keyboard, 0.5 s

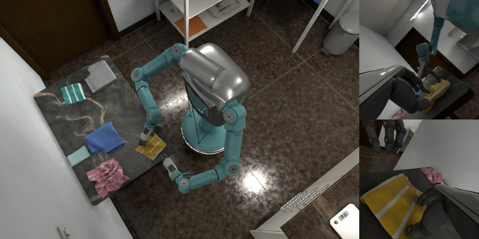R -249 1642 513, -1 100 -2, -65 -2 -76, 65, tips 15 7 125, 21 87 125, 4 87 125. L -139 1588 375, -43 74 51, 47 67 -57, 30, tips 15 -24 124, 21 -70 125, 4 -69 126. Base. Camera 2409, -3 93 37, 100 3 0

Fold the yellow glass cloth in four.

R> a1 r1 s1 i2 l2 x24 thumb 0 13 0 index 0 -13 0 middle 0 -13 0 L> x1
